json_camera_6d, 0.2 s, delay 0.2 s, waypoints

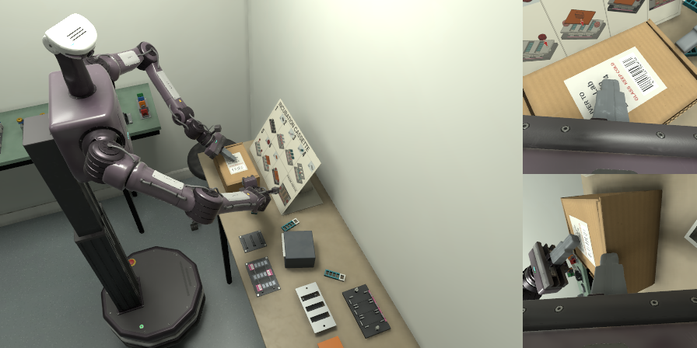R -69 37 1694, -31 -30 90, 16 92 36, 0. L -126 -68 1773, 75 57 34, -26 72 -64, 0. Base. Camera 2236, 0 -67 -75
{"right": {"position": [-0.069, 0.037, 1.694], "rotation": [0.938, -0.259, 0.232, 0.164, 0.917, 0.363], "gripper": 0.000}, "left": {"position": [-0.126, -0.068, 1.773], "rotation": [0.613, -0.393, -0.685, -0.257, 0.721, -0.643], "gripper": 0.000}, "base": [0.000, 0.000, 0.000]}

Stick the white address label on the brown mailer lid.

{"right": {"position": [-0.069, 0.037, 1.696], "rotation": [0.938, -0.258, 0.230, 0.161, 0.915, 0.369], "gripper": 0.000}, "left": {"position": [-0.102, -0.021, 1.733], "rotation": [0.623, -0.383, -0.682, -0.258, 0.723, -0.641], "gripper": 0.000}, "base": [0.000, 0.000, 0.000]}
